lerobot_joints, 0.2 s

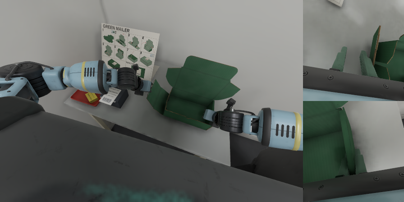R joints 106 43 -122 114 31 -56 103, 507 -205 26, 56 3 -83, -5 -100 -8, 9. L joints 92 46 -91 112 46 -57 78, 535 150 92, 51 -25 -82, -6 -96 26, 32. Torso joints 458. Base. Head 16 55. Camera 150 20 564, 55 16 -82, 28 -96 0
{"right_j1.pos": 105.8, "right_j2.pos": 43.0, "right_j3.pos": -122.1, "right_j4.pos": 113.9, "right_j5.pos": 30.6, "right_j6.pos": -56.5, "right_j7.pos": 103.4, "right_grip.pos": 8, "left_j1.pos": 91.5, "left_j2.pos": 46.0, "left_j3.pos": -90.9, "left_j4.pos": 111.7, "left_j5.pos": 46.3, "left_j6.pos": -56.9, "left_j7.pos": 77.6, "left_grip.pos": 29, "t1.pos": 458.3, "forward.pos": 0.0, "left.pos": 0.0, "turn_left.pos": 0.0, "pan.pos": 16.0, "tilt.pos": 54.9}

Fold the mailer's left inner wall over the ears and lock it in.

{"right_j1.pos": 105.1, "right_j2.pos": 41.0, "right_j3.pos": -122.6, "right_j4.pos": 113.4, "right_j5.pos": 28.7, "right_j6.pos": -60.1, "right_j7.pos": 103.7, "right_grip.pos": 0, "left_j1.pos": 90.8, "left_j2.pos": 44.5, "left_j3.pos": -90.9, "left_j4.pos": 110.9, "left_j5.pos": 45.1, "left_j6.pos": -57.1, "left_j7.pos": 78.5, "left_grip.pos": 34, "t1.pos": 458.0, "forward.pos": 0.1, "left.pos": 0.1, "turn_left.pos": 0.0, "pan.pos": 16.0, "tilt.pos": 54.9}
